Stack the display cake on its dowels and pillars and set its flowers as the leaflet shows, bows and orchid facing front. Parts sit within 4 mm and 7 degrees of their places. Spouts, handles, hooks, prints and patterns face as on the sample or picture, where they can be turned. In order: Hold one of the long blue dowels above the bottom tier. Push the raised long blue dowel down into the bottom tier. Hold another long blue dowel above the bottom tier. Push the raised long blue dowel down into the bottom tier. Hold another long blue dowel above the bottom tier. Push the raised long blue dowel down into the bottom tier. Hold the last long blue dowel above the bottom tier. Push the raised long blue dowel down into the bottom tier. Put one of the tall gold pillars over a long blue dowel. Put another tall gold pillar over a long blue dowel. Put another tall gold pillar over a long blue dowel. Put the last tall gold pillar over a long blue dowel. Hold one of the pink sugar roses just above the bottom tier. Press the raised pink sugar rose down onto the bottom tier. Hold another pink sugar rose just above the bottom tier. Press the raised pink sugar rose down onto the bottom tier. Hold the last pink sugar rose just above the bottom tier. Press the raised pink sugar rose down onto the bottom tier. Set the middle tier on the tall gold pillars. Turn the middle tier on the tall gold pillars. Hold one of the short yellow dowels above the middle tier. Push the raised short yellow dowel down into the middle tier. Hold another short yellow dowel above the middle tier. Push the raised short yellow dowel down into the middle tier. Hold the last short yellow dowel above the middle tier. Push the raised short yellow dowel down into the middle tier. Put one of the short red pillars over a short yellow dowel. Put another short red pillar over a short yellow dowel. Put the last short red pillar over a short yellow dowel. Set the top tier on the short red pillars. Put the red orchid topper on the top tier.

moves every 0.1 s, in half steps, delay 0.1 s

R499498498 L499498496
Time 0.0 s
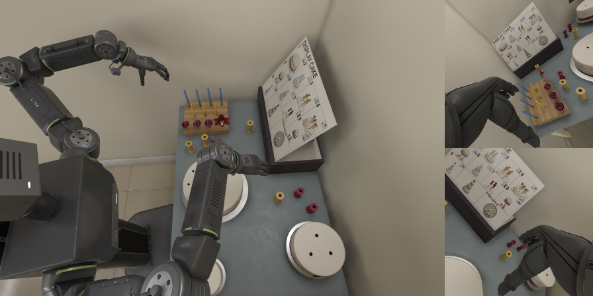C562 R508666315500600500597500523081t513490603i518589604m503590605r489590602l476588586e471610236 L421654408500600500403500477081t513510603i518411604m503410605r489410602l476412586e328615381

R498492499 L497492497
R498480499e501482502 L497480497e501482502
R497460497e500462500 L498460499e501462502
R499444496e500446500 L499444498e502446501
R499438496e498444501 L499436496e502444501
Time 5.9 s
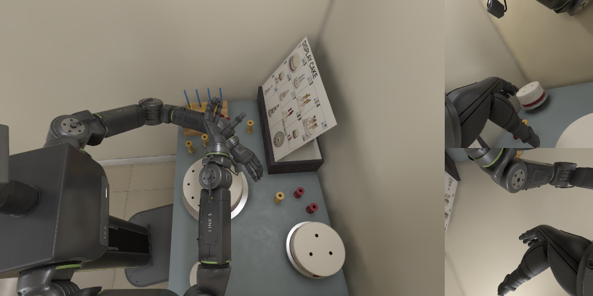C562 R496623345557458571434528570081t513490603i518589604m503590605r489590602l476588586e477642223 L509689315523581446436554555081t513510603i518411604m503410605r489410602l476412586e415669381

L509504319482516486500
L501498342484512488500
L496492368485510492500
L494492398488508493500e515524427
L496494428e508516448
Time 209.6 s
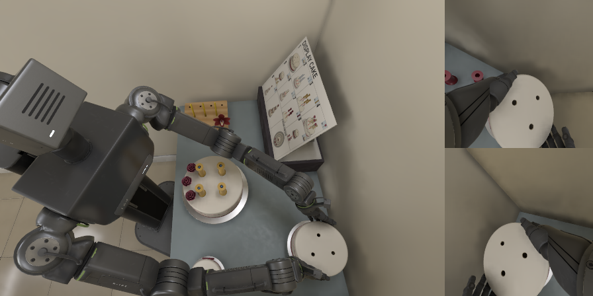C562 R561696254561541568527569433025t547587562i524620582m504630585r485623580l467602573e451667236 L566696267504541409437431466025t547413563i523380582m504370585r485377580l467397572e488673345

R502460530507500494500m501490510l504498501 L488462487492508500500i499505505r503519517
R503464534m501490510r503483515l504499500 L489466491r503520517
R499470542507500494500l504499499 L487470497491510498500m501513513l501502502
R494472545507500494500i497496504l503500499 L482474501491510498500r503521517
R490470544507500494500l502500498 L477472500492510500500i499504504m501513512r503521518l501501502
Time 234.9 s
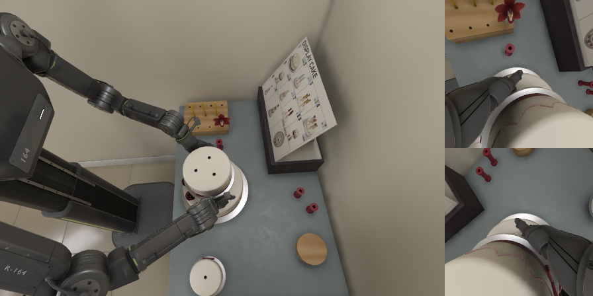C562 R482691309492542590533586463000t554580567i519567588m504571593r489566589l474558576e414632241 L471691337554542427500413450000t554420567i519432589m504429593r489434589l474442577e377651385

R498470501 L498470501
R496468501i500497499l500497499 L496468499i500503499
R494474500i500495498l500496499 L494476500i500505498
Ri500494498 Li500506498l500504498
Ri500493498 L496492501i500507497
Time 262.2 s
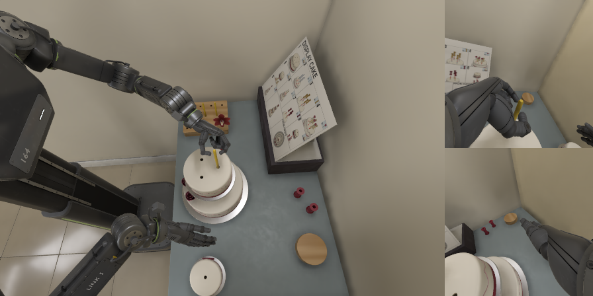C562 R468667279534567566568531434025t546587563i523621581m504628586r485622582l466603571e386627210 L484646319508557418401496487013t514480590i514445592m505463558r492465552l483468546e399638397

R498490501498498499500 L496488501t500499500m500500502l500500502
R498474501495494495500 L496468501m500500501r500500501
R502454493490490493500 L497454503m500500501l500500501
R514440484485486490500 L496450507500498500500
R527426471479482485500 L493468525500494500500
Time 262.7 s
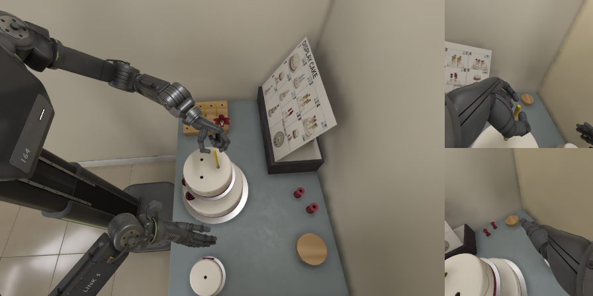C562 R468662278534568565571527435025t546587563i523621581m504628586r485622582l466603571e386625209 L484641320508557418401496487013t514479590i514443592m505464562r492466555l482468549e399638398

R539416462474476482500e526438466 L484494554502488499500
R544410465471474479500 L476522584502482499500
R544410479469472478500 L471542604501478498500
R541422505468472476500 L467554611499474498500
R537438535468472476500 L468562613500472500500
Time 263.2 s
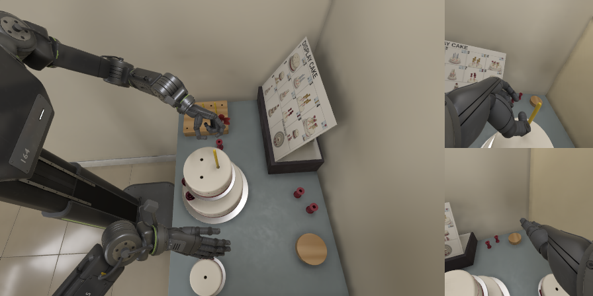C562 R477645271533576557584504446025t546587563i523621581m504628586r485622582l466603571e391614203 L480643334518558420403496476013t514479590i514443592m505463562r492466555l482467550e392638404

R529458558469472478500 L467564611500468500500
R525472572469472478500 L468568609502466499500
R518484578467472478500 L468568609502464499500
R514490579469472478500 L468570607502462499500e412514504
R510494580469472478500e546520545 L468570607502460499500
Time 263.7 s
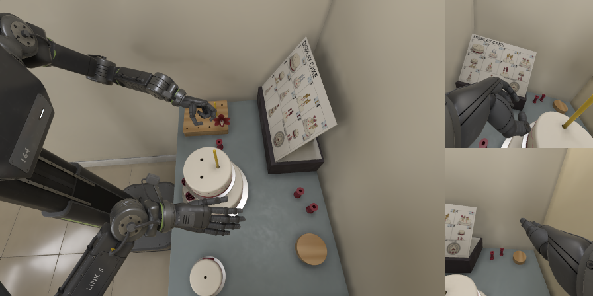C562 R483637284535582545592478467025t546587563i523621581m504628586r485622582l466603571e401617210 L474657358536558427412497453013t514479590i514443592m505463562r492466555l482467550e372641411

R511498582469470478500e544516546 L468570607504460499500
R509502585468470476500e543516550 L470570606504460499500
R510506587469472478500e542518554 L470570606502460499500
R509510591469472478500e542518559 L472572606501460498500
R510512595469472478500e543516565 L472572606501462498500
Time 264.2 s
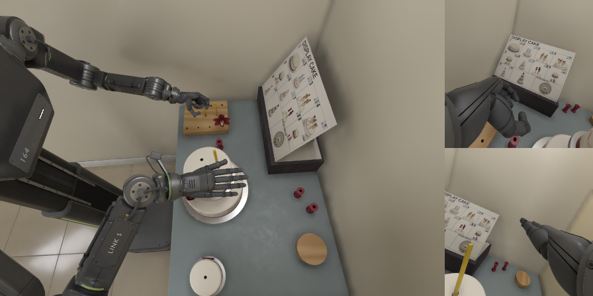C562 R486638302541585533591458495025t546587563i523621581m504628586r485622582l466603571e410621220 L468672381556559441428498430013t514479590i514443592m505463562r492466555l482467550e355644408

R512522601469472478500e540518570 L474574605502464499500
R513536604469472478500e538520576 L476576605502466499500
R512550592471474479500e528520569 L481578603502468499500
R506560567476478482500e512518551 L483580601502470499500
R502552535484484488500 L487576587500474500500
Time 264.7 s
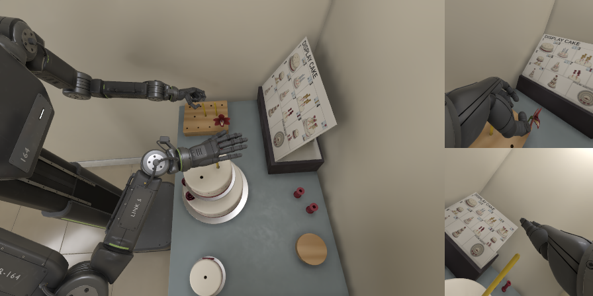C562 R489645323549584522581446524025t546587563i523621581m504628586r485622582l466603571e419625236 L464688405569558457448500415013t514479590i514443592m505463562r492466555l482467550e348647400

R499534513 L490566567500480500500
L493548541500486500500
L495526520
hold
hold
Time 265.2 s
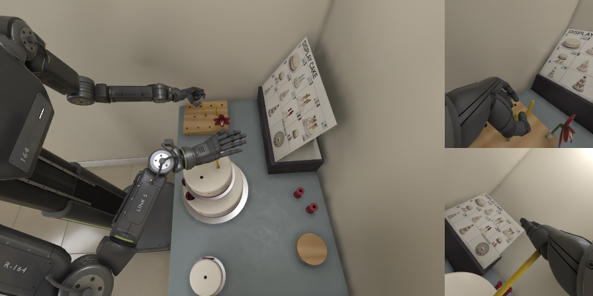C562 R490651326552583521577444531025t546587563i523621581m504628586r485622582l466603571e419626239 L462699417574558465458500409013t514479590i514443592m505463562r492466555l482467550e351649395

hold
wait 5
R497498497 L499498496
R499498496
hold
hold
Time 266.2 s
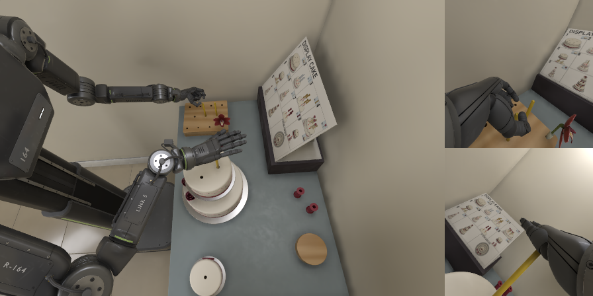C562 R490651325552583521577444531025t546587563i523621581m504628586r485622582l466603571e419626239 L462700416574558466458500409013t514479590i514443592m505463562r492466555l482467550e351650394

hold
R498516501 L498516499
R498532501 L499532498
R498546501 L499546498
R499550498 L499546498
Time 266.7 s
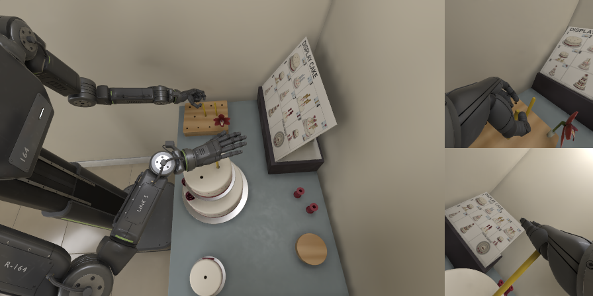C562 R490654325551583521577444531025t546587563i523621581m504628586r485622582l466603571e418627239 L463703416574558466458500409013t514479590i514443592m505463562r492466555l482467550e353650393

R497554497 L498532499
R497558497 L498516499
R498560499
R499558498e487520512
R499554498e489516512
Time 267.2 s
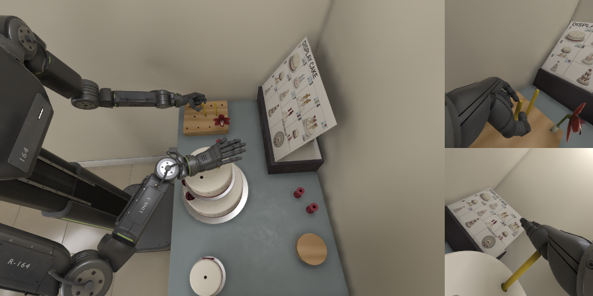C562 R490665325551583521577445531025t546587563i523621581m504628586r485622582l466603571e415632242 L462708416574558466458500409013t514479590i514443592m505463562r492466555l482467550e356651391

R499548498
R498544499
R498538499
R498528499
hold
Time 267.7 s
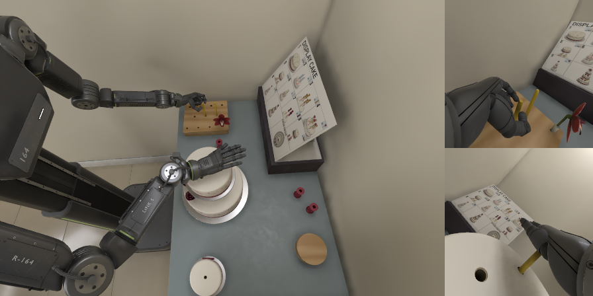C562 R490673325551583521577445531025t546587563i523621581m504628586r485622582l466603571e413634244 L463708416574558466458500409013t514479590i514443592m505463562r492466555l482467550e356651391

hold
hold
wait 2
L502500499
L502500501
hold
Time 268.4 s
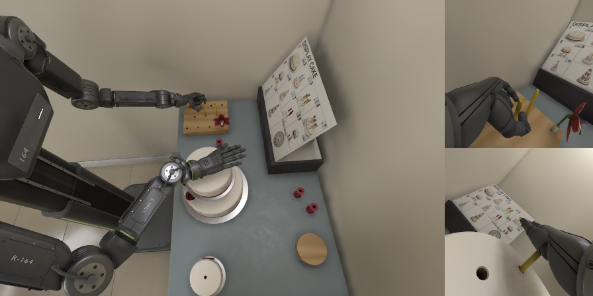C562 R490673325550584520578446532025t546587563i523621581m504628586r485622582l466603571e413634244 L462708416574558466458500409013t514479590i514443592m505463562r492466555l482467550e356651391

hold
hold
hold
R499496498 Lt500498500i500503500
R499478498 Lt500495500i500505500
R499454496505500496500
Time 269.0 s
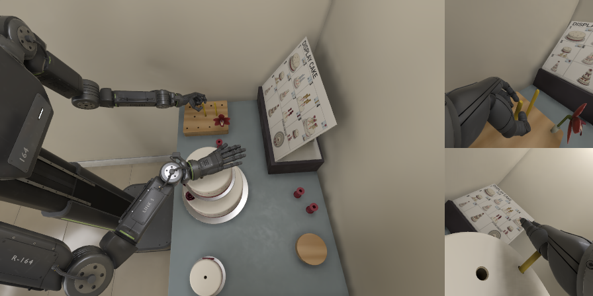C562 R490673325550584520578446532025t546587563i523621581m504628586r485622582l466603571e413634244 L463708416574558466458500409012t514478590i514444592m505463562r492466555l482467550e356651391

R497434490507498496500 Li500505500
R495438468512496497500e501476454 Lt500498500i500505500
R494456441513496496500e488476435 Li501505500
R495484410520494496500 Lt500498500i501505500
R494504391524492497500 Lt500497500i501505500
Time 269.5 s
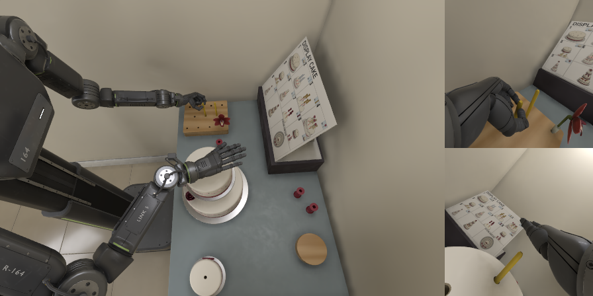C562 R489662319551582527576442529025t546587563i523621581m504628586r485622582l466603571e413631237 L463708416574558466458500409003t514473590i515451592m505463562r492466555l482467550e356651391

R493514379527492499500 Lt500497500i500505499
R490516382525492499500 Lt500500499i500502498
R488514399518494499500 Lt501497498i501503497m500500499r500500499l500500499
R491512424512496499500 Lt501494496i501505496m500500497r500500497l500500498
R494508456 Lt501494497l501500498
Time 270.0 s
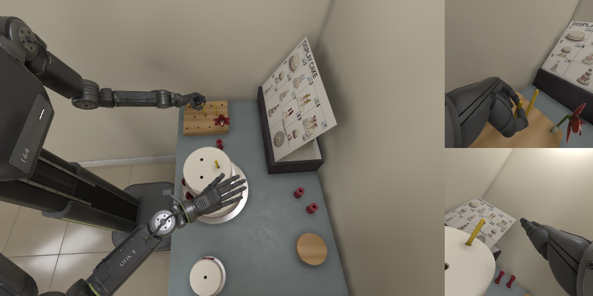C562 R488664296550575543574437523025t546587563i523621581m504628586r485622582l466603571e399630220 L463708416574558466458500409001t515472590i516454591m505463562r492466555l482467549e356651391

R496504480504500499500 Lt501493498i501506498m500500497l501500498
Lm500500497r500500498l501500498
Lr500500498l500500498
Lm500500497r500500498l500500498
R498500501
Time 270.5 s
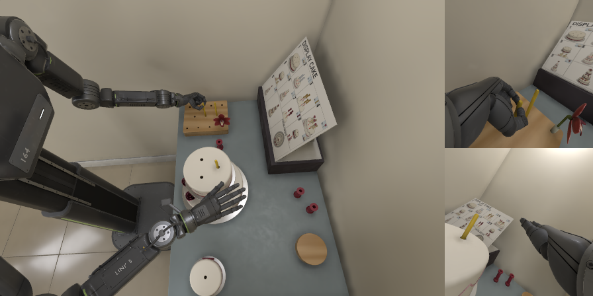C562 R488665292550574545574436522025t546587563i523621581m504628586r485622582l466603571e395631219 L463708416574558466458500409000t515471590i516455592m505463557r492466551l483467546e356651391

Li501506496m500500498r500500498l500499498
Lm500500498
L496500499
Lm500499498r500499499l500499499
hold
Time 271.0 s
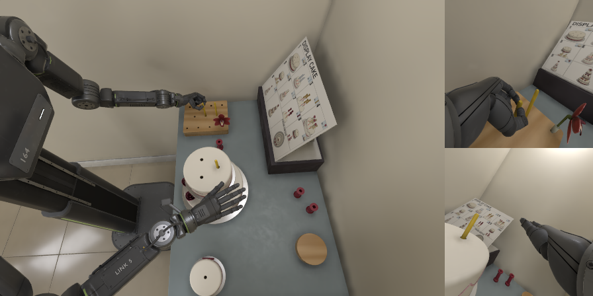C562 R488665292550574545574436522025t546587563i523621581m504628586r485622582l466603571e395631219 L463708416574558466458500409000t515471590i516455591m506463554r492466549l482466544e356651391

hold
Lr499499499l501501501
hold
hold
Ll501501501
hold
Ll501501501
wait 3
L498478501
L498458501
L498444499
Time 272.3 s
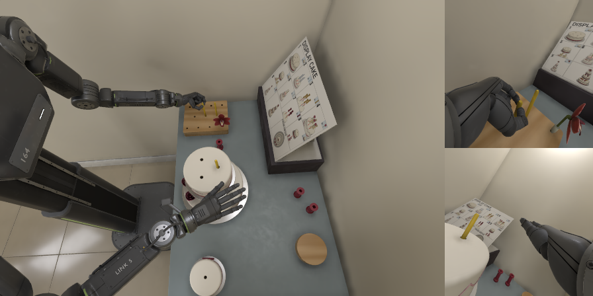C562 R488665293550574545574436522025t546587563i523621581m504628586r485622582l466603571e395631219 L463707416574559466458500409000t515471590i516455591m505462553r491465548l483468545e356651391

L499442496500502500500
L501434483500508500500
L502426464500514500500
L506416440499520498500
L505410422499526498500e482478547
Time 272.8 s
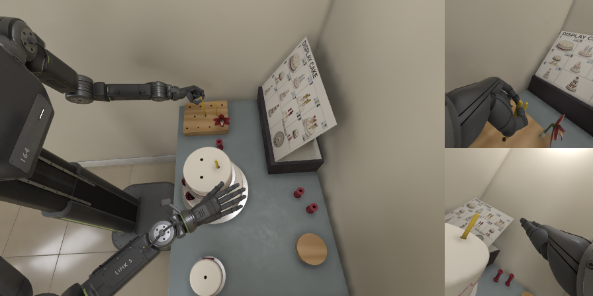C562 R488665293550574545574436522025t546587563i523621581m504628586r485622582l466603571e395631219 L463693413572559463454500411000t515471590i516455591m505462553r491465548l483468545e350649396

L508406410499530498500e490474553
L506408405500532500500e502472558
L508410404500534500500
L508410402500536500500
L510412402498540501500
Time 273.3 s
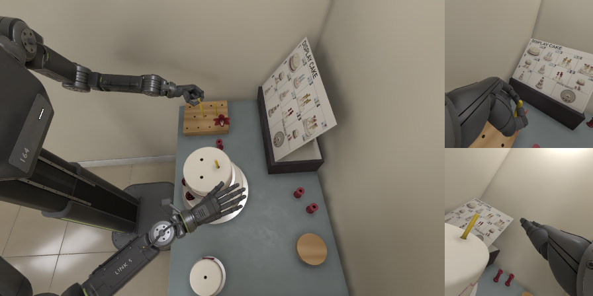C562 R488665293550574545574436522025t546587563i523621581m504628586r485622582l466603571e395631219 L465674393562559448436500423000t515471590i516455591m505462553r491465548l483468545e348644406

L509414400498542501500
L509416400498542499500
L508416398499544498500
L508420396500544500500
L509424392498544501500e588472531
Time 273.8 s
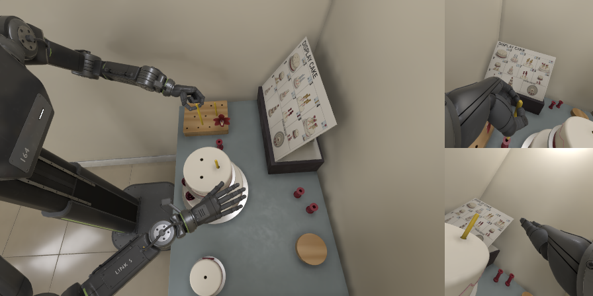C562 R488665293550574545574436522025t546587563i523621581m504628586r485622582l466603571e395631219 L467656371544559432416500445000t515471590i516455591m505462553r491465548l483468545e357639417

L510430387498542501500
L509434385498542501500
L508442381500540500500
L507450377499538498500
L505464372499536498500
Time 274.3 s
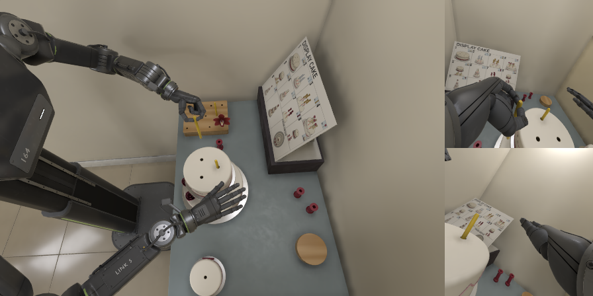C562 R488665293550574545574436522025t546587563i523621581m504628586r485622582l466603571e395631219 L468642346521559422404499473000t515471590i516455591m505462553r491465548l483468545e376635419

L505476370498534501500
L504488368498532501500
L505500372498530501500
L503514393499524498500
L503522422499518498500e535500455
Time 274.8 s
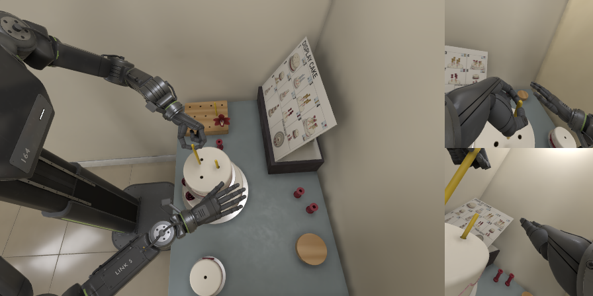C562 R488665292550574545574436522025t546587563i523621581m504628586r485622582l466603571e395631219 L469639321503558419400498495000t515471590i516455591m505462553r491465548l483468545e393638405

L501518458e520498476
L499510484
hold
hold
hold
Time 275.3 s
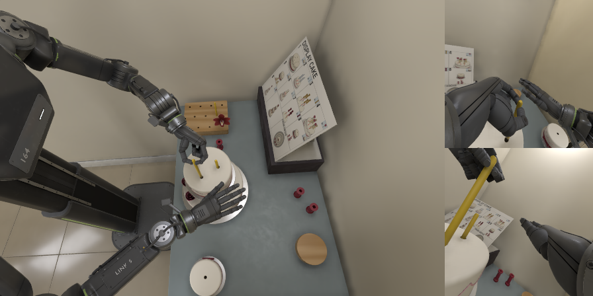C562 R488665292550574545574436522025t546587563i523621581m504628586r485622582l466603571e394631219 L469642310497558419400499503000t515471590i516455591m505462553r491465548l483468545e397638400

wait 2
R499490502498500499500 L498500501501500502500
R499482502495498497500 L498502501
R495480497495498495500
R491486490494498493500
R492492492e499492490 L498500501
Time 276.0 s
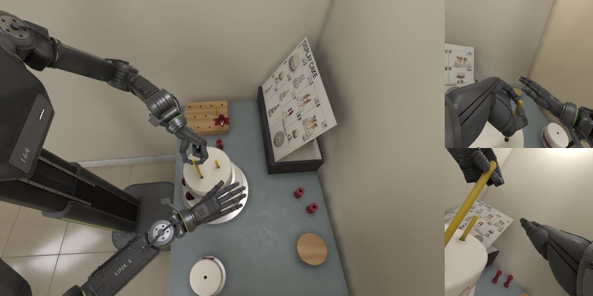C562 R488663292551574544573436524025t546587563i523621581m504628586r485622582l466603571e395630218 L470642310497558419400498503000t515471590i516455591m505462553r491465548l483468545e397638399

Re502492493
hold
hold
hold
hold
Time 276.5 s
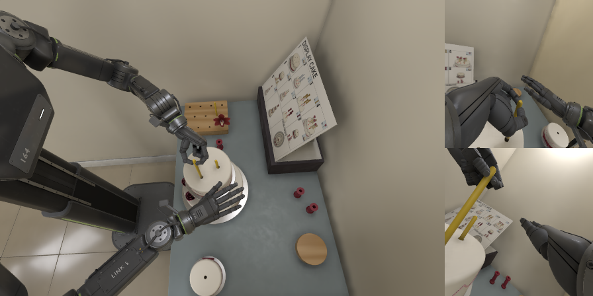C562 R487663291552574543572435525025t546587563i523621581m504628586r485622582l466603571e395628216 L470643310497558419400498503000t515471590i516455591m505462553r491465548l483468545e397638399

hold
hold
hold
R496500501
L497498503
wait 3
L498506501502500499500
L498514501504500499500
L496520501
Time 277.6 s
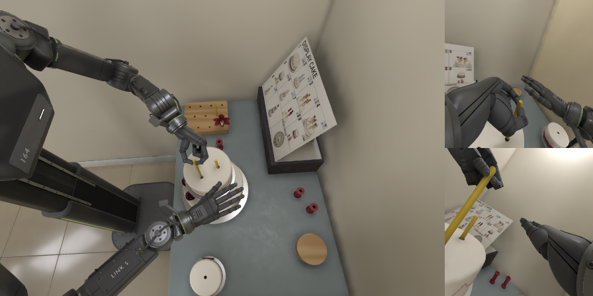C562 R487663291552574543572435525025t546587563i523621581m504628586r485622582l466603571e395629216 L470643311497559419400498503000t515471590i516455591m505462553r491465548l483468545e397638400

L496520501
L496514501
hold
hold
hold
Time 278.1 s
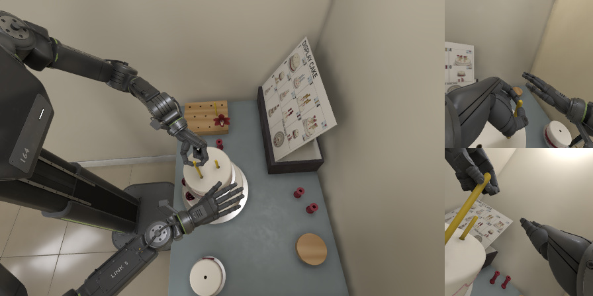C562 R487663291552574543572435525025t546587563i523621581m504628586r485622582l466603571e395629216 L469646311497560420400499503000t515471590i516455591m505462553r491465548l483468545e396639399

hold
Lt500497499i500503499l500500501
Lt499500500i500501500l500500501
Lt500501500i500499500l501500500
Lt500502500i500498500l501500500
Lt500502500i500498500
Lt500503500i500497500
Lt499508500i499490500m500501504r500500501l500500501
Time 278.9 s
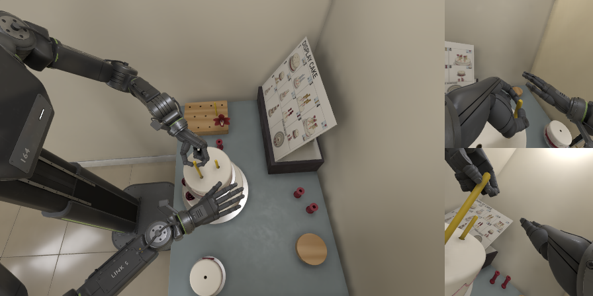C562 R487663291552574543572435525025t546587563i523621581m504628586r485622582l466603571e395629216 L470647311497560420400498503004t515474590i516452591m505462553r491465548l483468545e396639399

Lt499506500m500500505r500501505l500500503
Lt499503500i498493500m500500505l500500502
Lm500500505r500501502l500499503
L498488501m500500504r500500502
L498468501m500501503l500499502
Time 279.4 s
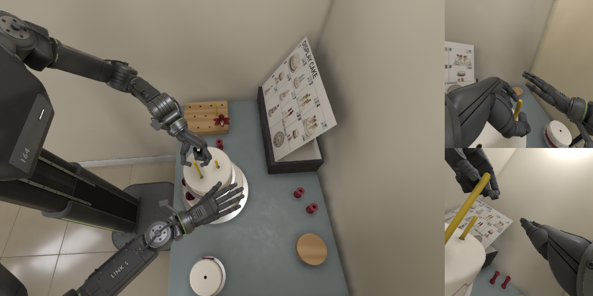C562 R487663291552574543572435525025t546587563i523621581m504628586r485622582l466603571e395629216 L469646311497560420400498503014t514479590i514442592m506463560r491466552l482468548e396639399

R493490506498500501500 L497456505m500500502
R485476515496502501500 L499460511500498500500r500500502l500500501
R475454528492504502500 L500484531500492500500
R460432542488508503500 L500514560500486500500
R451424562483510505500 L502544587500478500500
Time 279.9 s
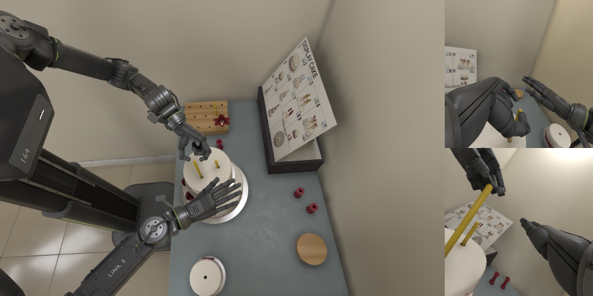C562 R485658294552575540572436525025t546587563i523621581m504628586r485622582l466603571e397626215 L470641313499560420400498500014t514479590i514442592m505463562r492466555l482467550e397637400

R451428583478512504500 L503560605500472500500
R459448597477512507500 L502570612500468500500
R471472604479512506500 L503574613499464498500
R483498586485510504500 L503576613499462498500
R491520557488506503500e527528559 L502576612499458498500
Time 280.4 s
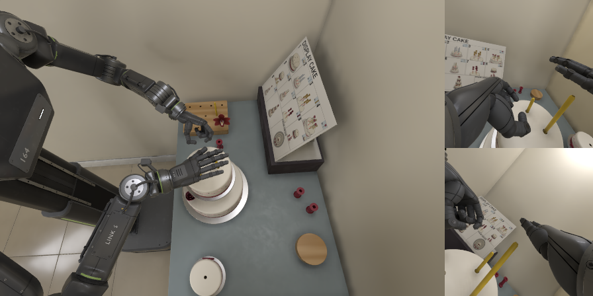C562 R476647311552582524577443528025t546587563i523621581m504628586r485622582l466603571e408624221 L471654336517559421402499478014t514479590i514442592m505463562r492466555l482467550e383640409

R494526524e511516530 L502574610502456499500
R496518507e503506512 L502572610502454499500
R498508499e501502504 L502568610502454499500
L502568612499452498500
L503566613499452498500
